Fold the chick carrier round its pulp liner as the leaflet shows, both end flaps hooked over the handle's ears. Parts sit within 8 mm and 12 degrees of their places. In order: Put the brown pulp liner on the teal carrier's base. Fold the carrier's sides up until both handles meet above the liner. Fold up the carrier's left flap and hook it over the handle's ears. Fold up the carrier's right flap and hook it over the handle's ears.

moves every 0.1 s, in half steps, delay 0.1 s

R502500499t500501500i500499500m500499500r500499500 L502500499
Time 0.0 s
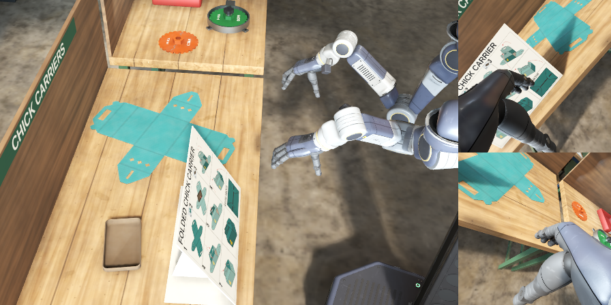C544 R569788633500600500408500539096t515488623i521606624m504606625r487607622l472604602e650785602 L554771526500600500592500461096t515512623i521394624m504394625r487393622l472396602e629762546

R483488490t500509501i500491501m500491500r500491500l500493504
R452466476t500511501i500487501m500488500r500488500l500491505
R450466477t500515501i500486501m500488500r500488500l501491504
R476484488t500513500i500488500m500488500r500488500l501490504
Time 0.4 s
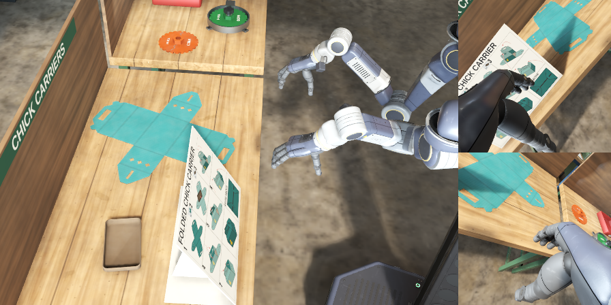C544 R561783630500600500408500539080t515499624i521593626m504595625r488595622l472596607e642782605 L553771526500600500592500461096t515512623i521394624m504394625r487393622l472396602e629762546

Rt500513500i500489500m500488500r500488500l500492503
R504498498t500513500i500489500m500488500r500488500l500488502
Rt500511500i500489500m500488500r500488500l500487500
Rt500506500i500497500m500499500r500495500l500494500
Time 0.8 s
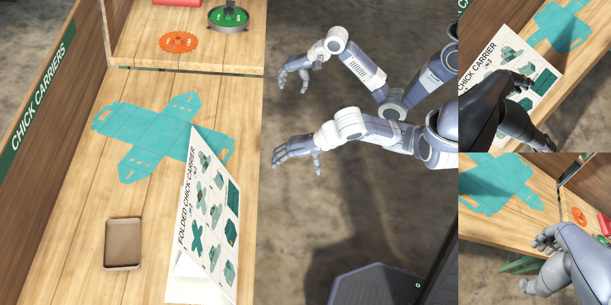C544 R561783629500600500408500539053t515513624i521581626m504582625r488582622l473584610e642782605 L554771526500600500592500461096t515512623i521394624m504394625r487393622l472396602e629762546

Rt500498500i500499500m500499500
Rt500501500i500497500m500499500r500497500l500498500
Rt501518497i500488498m500492499r500497500
Rt500501500i500499500m500498500
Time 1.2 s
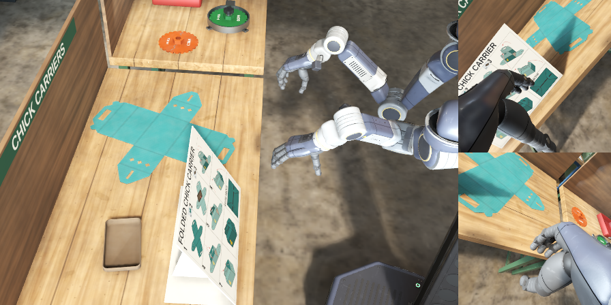C544 R561783629500600500408500539046t515516624i521576626m504579625r488577622l472579609e642782605 L554771526500600500592500461096t515512623i521394624m504394625r487393622l472396602e629762546

R497496497501500502500t501516497i500492499m500494499
R489490494500498504500t499493501i500505501m500499500e497496508
R480482489500498506500m500499500e493492516
R472478485501498508500e491488521
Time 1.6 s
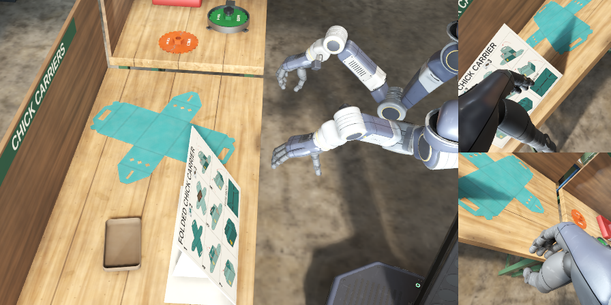C544 R558781628497600500408498538036t515523624i521573625m504574625r488576622l472577609e641781606 L554771526500600500592500461096t515512623i521394624m504394625r487393622l472396602e629762546

R465472482501496513500e489486526
R459468480499496513500e487482531
R458466476499496513500e485478536
R458468476501496513500e487474542
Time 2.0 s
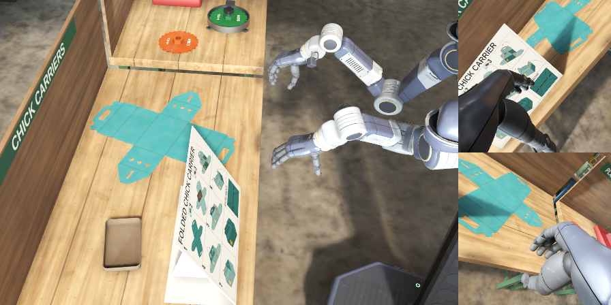C544 R550775625490599500407490536040t514519624i521575626m504574625r488576622l472577609e639778611 L554771526500600500592500461096t515512623i521394624m504394625r487393622l472396602e629762546

R457472474501494513500e489470548
R459474473498494512500e491464551
R465482478497496510500e494460554
R470494484499498507500e499456556
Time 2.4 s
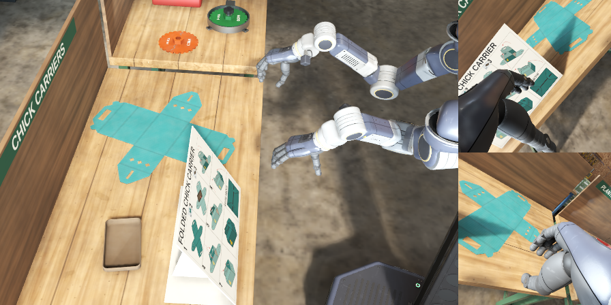C544 R540769620481598500407482532040t514519624i521575626m504574625r488576622l472577609e636771622 L554771526500600500592500461096t515512623i521394624m504394625r487393622l472396602e629762546

R477506490497500503500e503450559
R484518502497504499500e507446560
R493530516497506497500e511442560
R501540530496510495500e518440560
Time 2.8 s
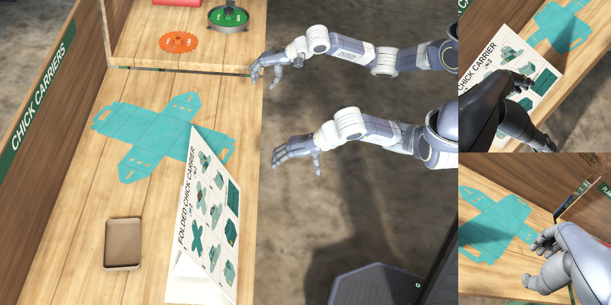C544 R535771619480598499408482534040t514519624i521575626m504574625r488576622l472577609e636760634 L554771526500600500592500461096t515512623i521394624m504394625r487393622l472396602e629762546

R510548546497514493500e520436554
R520554559498516490500e525434550
R532558573497520488500e528434547
R542558587495526489500e530434542
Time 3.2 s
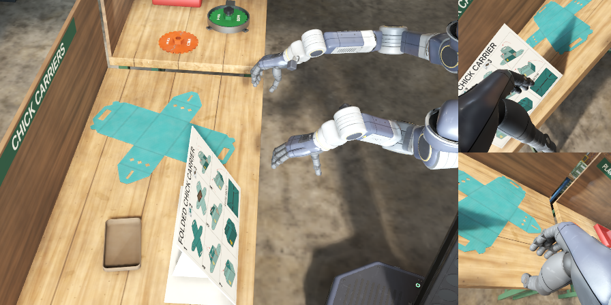C544 R538783631486599498411489544040t514519624i521575626m504574625r488576622l472577609e641746647 L554771526500600500592500461096t515512623i521394624m504394625r487393622l472396602e629762546

R551556598497528488500e531436535
R557550604498530490500e531440528
R563544606498530490500e531442524
R568536604501530491500e530442520
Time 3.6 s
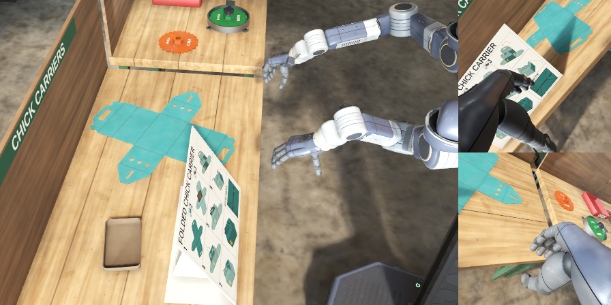C544 R550795653494600497422497563040t514519624i521575626m504574625r488576622l472577609e649732655 L554771526500600500592500461096t515512623i521394624m504394625r487393622l472396602e629762546

R568528600501530493500e530448516
R567522591502528495500e526456511
R563514580502524495500e523464508
R556510568501522497500e517468506
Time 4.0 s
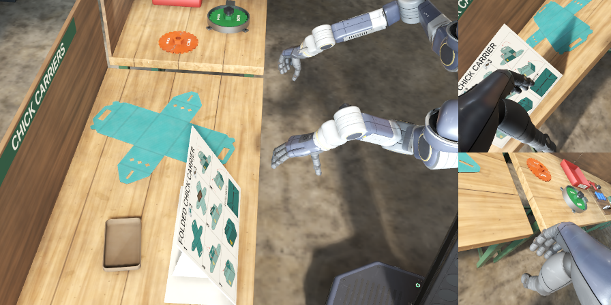C544 R565801674498600499438500578040t514519624i521575626m504574625r488576622l472577609e655721658 L554771526500600500592500461096t515512623i521394624m504394625r487393622l472396602e629762546

R545506553501518497500e514474503
R535502538503512497500e512482502
R522500521502506499500e503490501
R510500509e500492500
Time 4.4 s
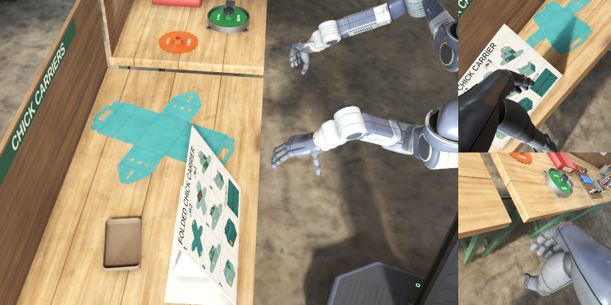C544 R575802685500600500448500585040t514519624i521575626m504574625r488576622l472577609e659715659 L554771526500600500592500461096t515512623i521394624m504394625r487393622l472396602e629762546

R504500500500502500500e500498500
R501500497
hold
hold
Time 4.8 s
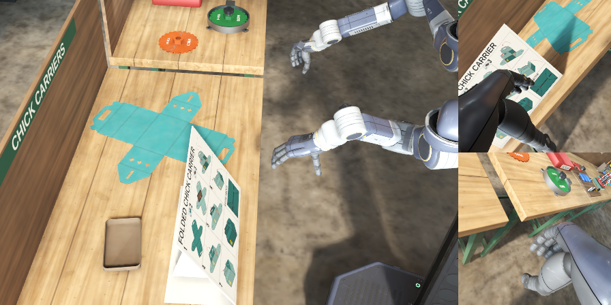C544 R575802686500600500449500586040t514519624i521575626m504574625r488576622l472577609e659714659 L554771526500600500592500461096t515512623i521394624m504394625r487393622l472396602e629762546

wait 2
R503498497
hold
R503498497
hold
R501500497
B500500501
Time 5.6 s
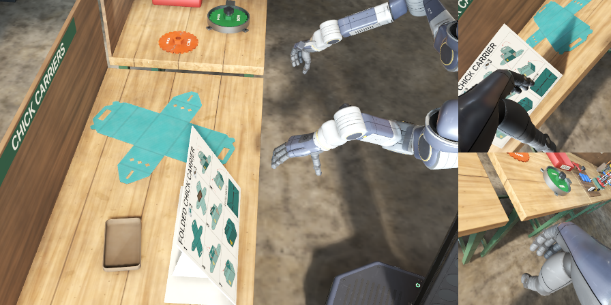C544 R576802686500600500449500586040t514519624i521575626m504574625r488576622l472577609e659714659 L554771526500600500592500461096t515512623i521394624m504394625r487393622l472396602e629762546

B503499506
B506497514
B511495522
B515494530
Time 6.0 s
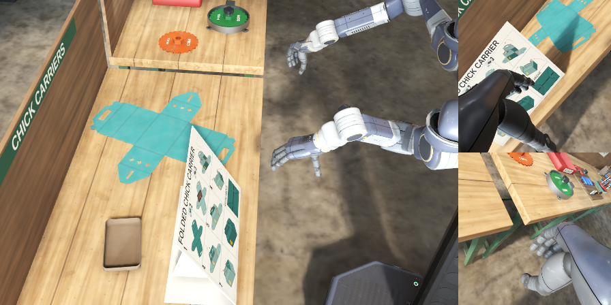C544 R570802684500600500446500584040t514519624i521575626m504574625r488576622l472577609e656714660 L553771524500600500593500464096t515512623i521394624m504394625r487393622l472396602e628762547

B518492539
B521491546
B525490553
B528489559
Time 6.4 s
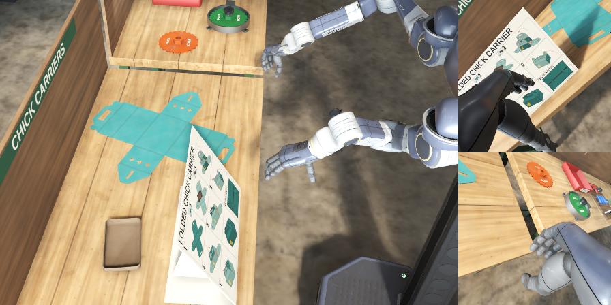C544 R544802677500600499436500577040t514519624i521575626m504574625r488576622l472577609e635714663 L547771516500600500597500476096t515512623i521394624m504394625r487393622l472396602e620762548

B530488565
B533487569
B535486573
B536486577
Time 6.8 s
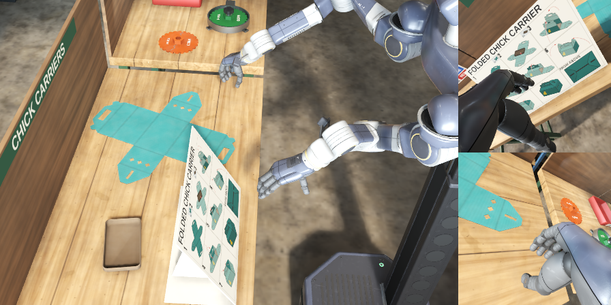C544 R505802659500600500422500562040t514519624i521575626m504574625r488576622l472577609e598714664 L541771501500600500600500496096t515512623i521394624m504394625r487393622l472396602e606762547

B537486579
B538486580
B538486580
B538485580
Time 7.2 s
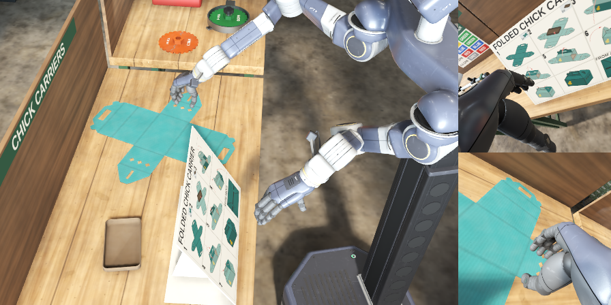C544 R465802626500600500409501541040t514519624i521575626m504574625r488576622l472577609e555714654 L538771483500600500598500521096t515512623i521394624m504394625r487393622l472396602e590762543

B537485579
B536486577
B535487573
B533487569
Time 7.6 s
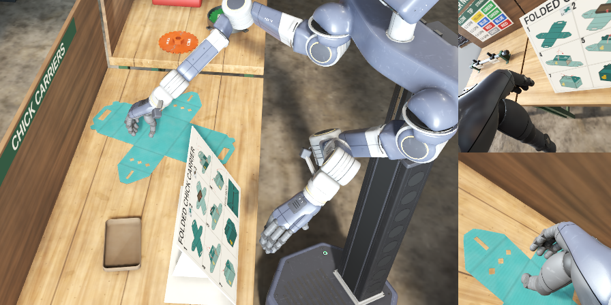C544 R434802587501600500402501518040t514519624i521575626m504574625r488576622l472577609e514714635 L540771465500600500590500543096t515512623i521394624m504394625r487393622l472396602e576762536

B530488565
B527489559
B525490552
B522491545
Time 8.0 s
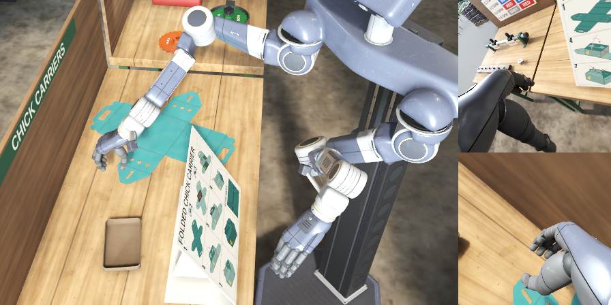C544 R417802550501600500400501499040t514519624i521575626m504574625r488576622l472577609e485714611 L544771450500600500580500560096t515512623i521394624m504394625r487393622l472396602e565762527

B518493538
B514494531
B510495523
B506497514
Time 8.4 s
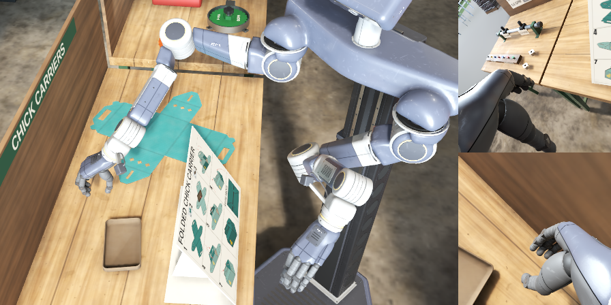C544 R411802527501600500401501488040t514519624i521575626m504574625r488576622l472577609e470714594 L548771442500600500573500568096t515512623i521394624m504394625r487393622l472396602e560762520

hold
hold
hold
hold
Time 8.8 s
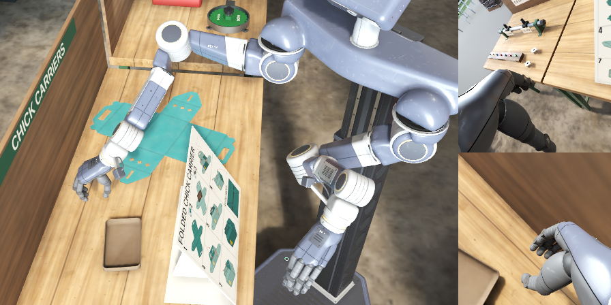C544 R410802524500600500401500486040t514519624i521575626m504574625r488576622l472577609e467714591 L549771442500600500572500570096t515512623i521394624m504394625r487393622l472396602e559762519

hold
R512514467500496500500
R524528436500492500500
R529534421501492502500e492528437
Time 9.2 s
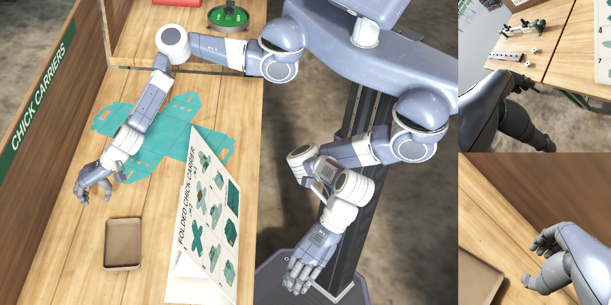C544 R412804519501600500401501484040t514519624i521575626m504574625r488576622l472577609e467715589 L549771442500600500572500570096t515512623i521394624m504394625r487393622l472396602e559762519

R529534421501492502500e494526433
R527534424500490500500e498528436
R526532431500492500500e502530441
R517518456498496501500e502516462
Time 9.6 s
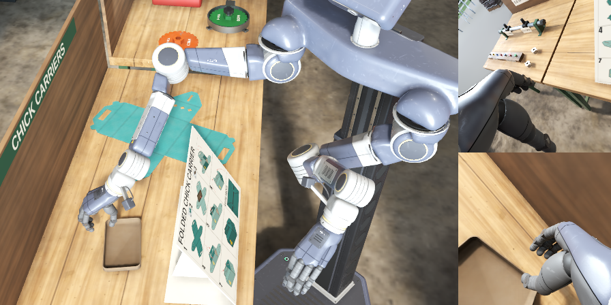C544 R417812502501600500403501478040t514519624i521575626m504574625r488576622l472577609e465722575 L549771441500600500572500570096t515512623i521394624m504394625r487393622l472396602e559762519

R507504486498498501500e501506491
hold
hold
hold
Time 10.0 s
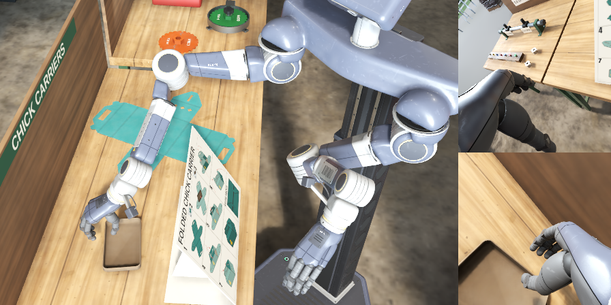C544 R418813499500600500403500476040t515519624i521575626m504574625r488576622l472577609e466724571 L549771442500600500572500570096t515512623i521394624m504394625r487393622l472396602e559762519

hold
R503516501t500505500i500494500m500496500r500495500l500495500
R503532501
R503538501i500494500m500495500r500495500l500495500
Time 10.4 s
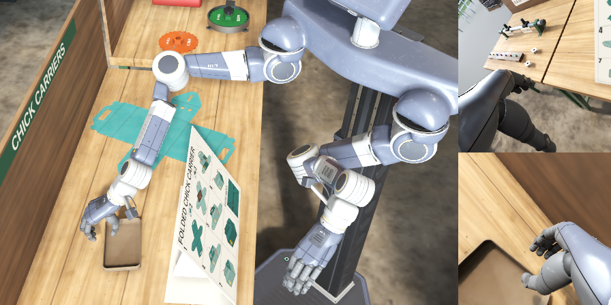C544 R418816499500600500403500476036t515521624i521572626m504573625r488573622l472575609e466725571 L549771441500600500572500570096t515512623i521394624m504394625r487393622l472396602e559762519

R501536502t500504500i500494500m500496500r500495500l500495500
R503532501t500504500i500494500m500496500r500495500l500495500e504518488
R503528501t500504500i500494500m500496500r500495500l500495500e504514488
R502516499t500504500i500494500m500495500r500495500l500495500
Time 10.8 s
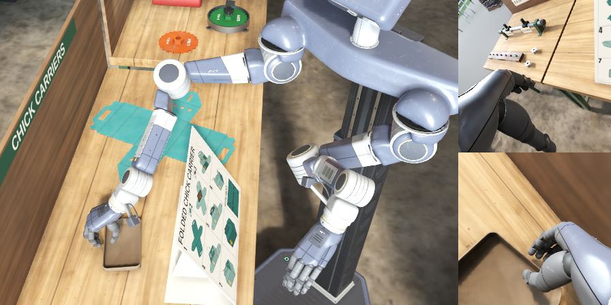C544 R418823499500600500403500476025t515526624i521565626m504567625r488567622l472568609e467730569 L549771441500600500572500570096t515512623i521394624m504394625r487393622l472396602e559762519

Rt500504500i500494500m500496500r500495500l500495500
R501500502t500504500i500494500m500495500r500495500l500495500
Rt500504500i500493499m500495500r500494500l500495500
Rt500505500i500493499m500495500r500494500l500494500
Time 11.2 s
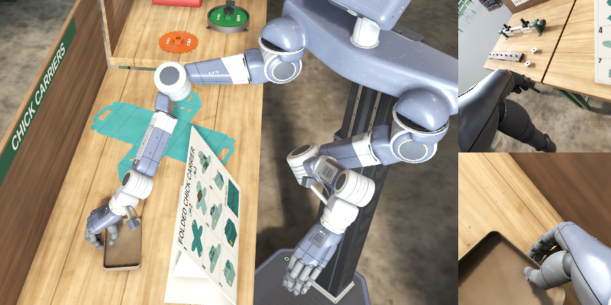C544 R418825499500600500403500476014t515531624i521558626m504562625r488561622l472562609e467732568 L549771441500600500572500570096t515512623i521394624m504394625r487393622l472396602e559762519

Rt500505500i500494500m500495500r500494500l500494500
Rt500505500i500496500m500495500r500494500l500494500
Rt500505500m500495500r500495500l501495500
R503496501t500500499m500495500
